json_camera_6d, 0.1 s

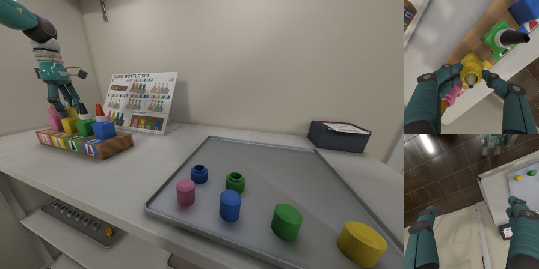R 429 -130 -118, 1 94 34, -78 -21 59, 126, tips 0 -75 146, 12 74 147, -12 74 147. L -462 -82 466, 1 94 35, 32 32 -89, 32, tips 0 26 146, 12 -23 146, -12 -23 146. Base. Head 39 20. Camera 205, 0 -94 -34
{"right": {"position": [0.429, -0.130, -0.118], "rotation": [-0.629, 0.270, -0.729, -0.777, -0.212, 0.592], "gripper": 0.126, "thumb": [0.000, -0.075, 0.146], "index": [0.012, 0.074, 0.147], "middle": [-0.012, 0.074, 0.147]}, "left": {"position": [-0.462, -0.082, 0.466], "rotation": [0.947, -0.125, 0.297, 0.322, 0.325, -0.889], "gripper": 0.032, "thumb": [0.000, 0.026, 0.146], "index": [0.012, -0.023, 0.146], "middle": [-0.012, -0.023, 0.146]}, "base": [0.000, 0.000, 0.000], "head": [0.680, 0.348]}

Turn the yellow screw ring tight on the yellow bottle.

{"right": {"position": [0.429, -0.130, -0.118], "rotation": [-0.629, 0.270, -0.729, -0.777, -0.212, 0.592], "gripper": 0.126, "thumb": [0.000, -0.075, 0.146], "index": [0.012, 0.074, 0.147], "middle": [-0.012, 0.074, 0.147]}, "left": {"position": [-0.462, -0.082, 0.466], "rotation": [0.885, -0.174, 0.433, 0.466, 0.304, -0.831], "gripper": 0.037, "thumb": [0.000, 0.029, 0.146], "index": [0.012, -0.027, 0.146], "middle": [-0.012, -0.027, 0.146]}, "base": [0.000, 0.000, 0.000], "head": [0.679, 0.348]}
